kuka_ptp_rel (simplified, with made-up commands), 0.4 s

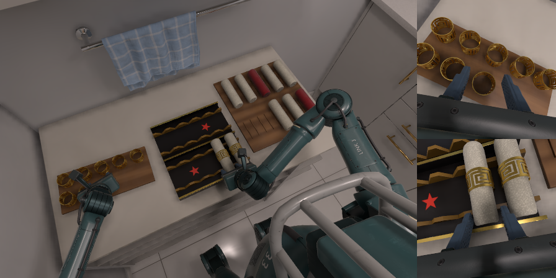R joints 94 17 -115 125 -134 83 119, 398 -35 42, 57 -1 -82, -2 -100 -1, 48. L joints 65 72 -75 106 48 -56 -125, 548 392 79, 64 11 -76, 16 -99 0, 55. Torso joints 322. Base. Camera 168 171 893, 40 -20 -90, -44 -90 0

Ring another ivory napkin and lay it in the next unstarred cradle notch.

R: PTP_REL {A1 2.90, A2 1.67, A3 3.10, A4 1.92, A5 4.02, A6 1.10, A7 -1.99}
